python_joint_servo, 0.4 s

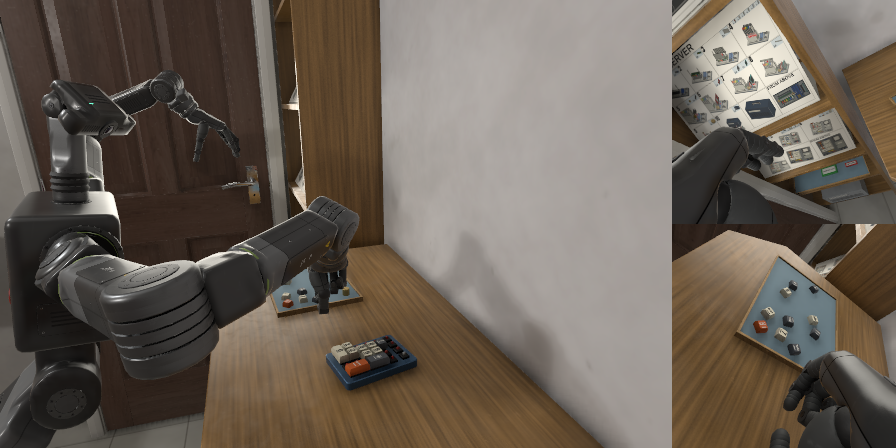R joints 132 76 -118 108 122 -66 -43, 431 -307 62, -2 -4 -100, 36 93 -5, 9, tips 18 30 106, 18 64 108, 6 44 74, -10 40 66, -21 39 59. L joints 5 128 43 109 115 -77 42, 406 273 310, 0 0 -100, -100 0 0, 96, tips 15 12 123, 21 -106 124, 4 -106 125, -13 -107 122, -28 -104 102. Torso joints 190. Base. Camera 118 -959 451, 46 84 -29, 87 -49 -5
right.servo_j([2.303, 1.323, -2.052, 1.882, 2.121, -1.151, -0.752])
right.gripper.move(0.009)
right.move_thumb(0.018, 0.030, 0.106)
right.move_index(0.018, 0.064, 0.108)
right.move_middle(0.006, 0.044, 0.074)
right.move_ring(-0.010, 0.040, 0.066)
right.move_little(-0.021, 0.039, 0.059)
left.servo_j([0.092, 2.226, 0.746, 1.911, 2.010, -1.352, 0.737])
left.gripper.move(0.096)
left.move_thumb(0.015, 0.012, 0.123)
left.move_index(0.021, -0.106, 0.124)
left.move_middle(0.004, -0.106, 0.125)
left.move_ring(-0.013, -0.107, 0.122)
left.move_little(-0.028, -0.104, 0.102)
torso.move(0.190)
base.move(0.000, 0.000, 0.000)

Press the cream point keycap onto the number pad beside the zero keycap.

right.servo_j([2.344, 1.111, -2.122, 2.140, 1.808, -0.813, -0.017])
right.move_index(0.017, 0.064, 0.108)
right.move_ring(-0.010, 0.041, 0.065)
right.move_little(-0.021, 0.040, 0.059)
